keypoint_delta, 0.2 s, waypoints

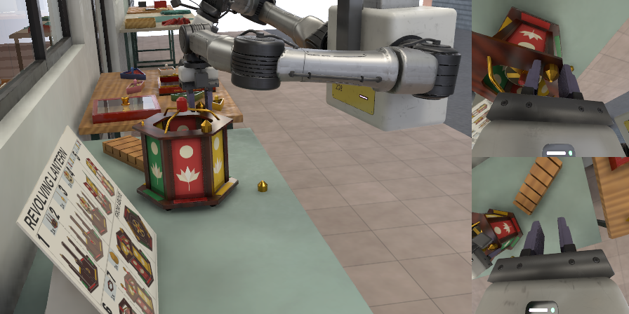R -145 227 1564, -52 85 3, 5 0 100, 27. L -105 341 1329, 0 100 -1, 96 0 27, 33. Base. Camera 548, -1 35 94, 100 3 0

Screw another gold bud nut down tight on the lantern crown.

R500500500 L500501500487499523514499477 B499500500
